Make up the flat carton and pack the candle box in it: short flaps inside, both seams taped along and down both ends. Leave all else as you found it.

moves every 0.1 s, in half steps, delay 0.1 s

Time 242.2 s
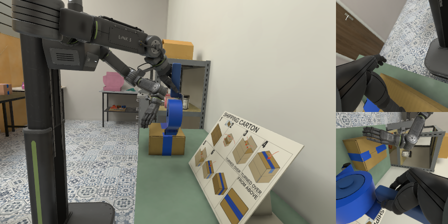C512 R508515429570572502487510599016t515521605i516550605m501548603r489546600l476538588e426474358 L479569489507600506541492591080t513531589i518390590m503389591r490389588l474394569e440509561

hold
hold
hold
hold
L496498504
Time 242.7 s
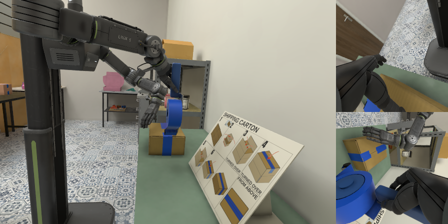C512 R508515429570572502487510599016t515521605i516550605m501548603r489546600l476538588e426473358 L479568489507600506542492591080t513531589i518390590m503389591r490389588l474394569e440509560

R496496504
hold
hold
hold
L497520503
L497540506
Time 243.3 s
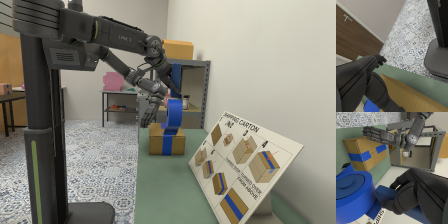C512 R508515429570572502487510599016t515521605i516550605m501548603r489546600l476538588e426474358 L479568489507600506541492591080t513531589i518390590m503389591r490389588l474394569e440509561

L496558507
L497564506501498499500
L501558504501492499500
L506548497501482499500
L514530486500468500500
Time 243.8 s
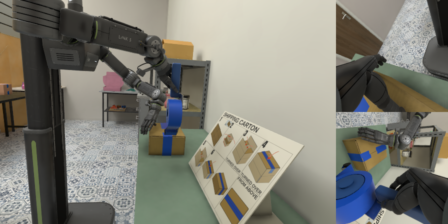C512 R508515429570572502487510599016t515521605i516550605m501548603r489546600l476538588e426474358 L479578490507600507540491591080t513531589i518390590m503389591r490389588l474394569e438513558

L521518473499452499500
R497498503 L532514459497434500500
L546512450494418500500
L559512449493404501500
L568512452493398501500t506499502
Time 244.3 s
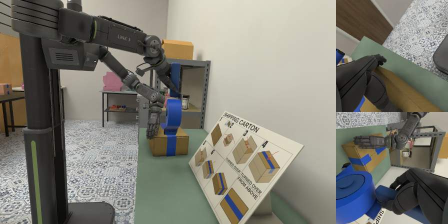C512 R507515429570571502487510599016t515521605i516550605m501548603r489546600l476538588e426474358 L484581484505599511509488599080t508531588i518390590m504389591r494387586l474394569e438515554

L573510463492394500500t509499502r496503503
L579510474493392499500t511500502
L583510487492390497500t512500502r495504504
L583510498493390496500t513499502r494505504
L581512510493394496500t512499502r494505504
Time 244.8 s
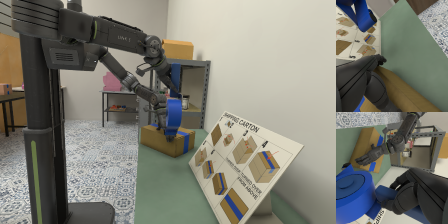C512 R508515429570571502487510599016t515521605i516550605m501548603r489546600l476538588e426474358 L499581477497599512445488582080t508531588i518390590m504389591r494387586l474394569e439517543

L574512519494400494500t512499502r493505504
L561512524494412494500t512499502r493505504
L545510525496430493500r493505504e507494465
L526508517496460493500t510498502r492505504e507492487
L507500507497486494500r492504504e509492506
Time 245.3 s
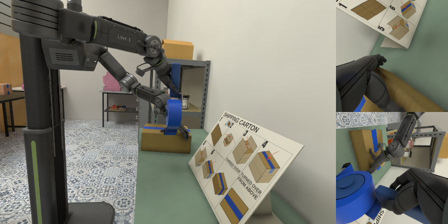C512 R508515429570571502487510599016t515521605i516550605m501548603r489546600l476538588e426474358 L513581479491599508407489536080t513532588i518390590m504389591r492389587l474394569e440517532

L499484499497504494500r492504503e504496518
L496468496499510496500e504496524
L494468494499508496500t504497502e503496520
L494474497t498499501r499500500e503496511
Lt493501500r504497498
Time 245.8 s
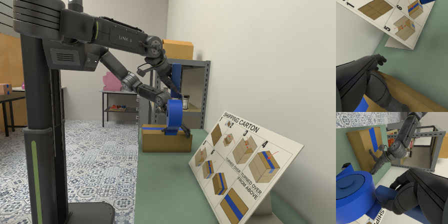C512 R508515429570572502487510599016t515521605i516550605m501548603r489546600l476538588e426474358 L514578479492599507407490535080t521530590i518390590m503389591r484393591l474394569e442515535

Lt492502499r505496497
hold
hold
L476472510499522499500t499500499
L451450519499546499500r501500500
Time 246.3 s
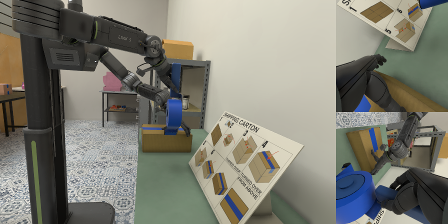C512 R508515429570572502487510599016t515521605i516550605m501548603r489546600l476538588e426474358 L514576479493600507407491535080t513531590i518390590m503389591r489389588l474394569e442515536

L421450532500574500500
L400466539500592500500
L387484543500604500500
L384492543499608501500
L381496543500610503500
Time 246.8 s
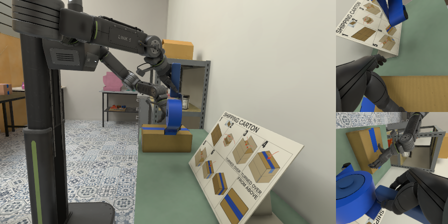C512 R508515429570572502487510599016t515521605i516550605m501548603r489546600l476538588e426474358 L500569484498600509433492573080t513531589i518390590m503389591r490389588l474394569e438514554

L381498543500610503500
L383498544499610501500
L386498544499608501500
L396508540499598501500
L412522534500582503500
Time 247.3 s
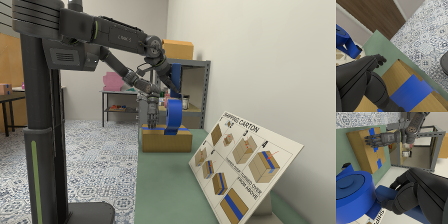C512 R508515429570572502487510599016t515521605i516550605m501548603r489546600l476538588e426474358 L478569492505599509501491600080t513531589i518390590m503389591r490389588l474394569e434510569

L441548523500554503500
L468566513e496516484
L490568504500504503500e496520479
L503556497499486501500e496518479
L510534479500470500500
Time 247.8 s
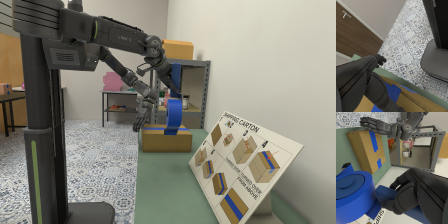C512 R508515429570572502487510599016t515521605i516550605m501548603r489546600l476538588e426474358 L467578496507600507536491593080t513531589i518390590m503389591r490389588l474394569e432511570

L513518459500456500500
L519514438497438500500
L529512419494422500500
L545510412492410500500t501499502
L558510411492404500500
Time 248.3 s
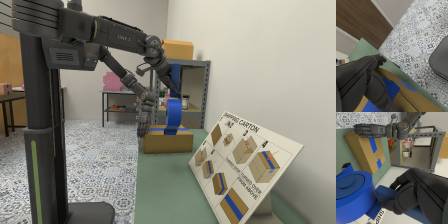C512 R507515429570571502487510599016t515521605i516550605m501548603r489546600l476538588e426474358 L471581488505599512506488599080t510532588i518390590m503389591r492388587l474394569e433514564

L570510418490400499500t504499502r496502501
L580510427492400497500t505499502r496502502
L592510442492398497500t506499502
L597510456493398496500t507499502r495502502
L600510470491400494500t507498502r495503502
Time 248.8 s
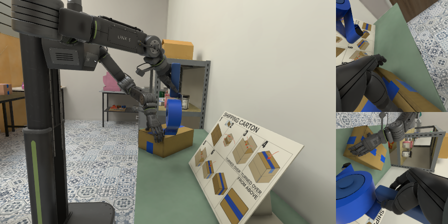C512 R508515429570571502487510599016t515521605i516550605m501548603r489546600l476538588e426474358 L485581473497599513445487583080t509532588i518390590m503389591r492388587l474394569e433521547

L596510483493406493500t507498503r494503502
L583510493494420492500r495503502e515490422
L566510501496436493500t506498503r495503502e521480445
L540506503497464492500e520482477
L516498501497490492500t506497503e514488503
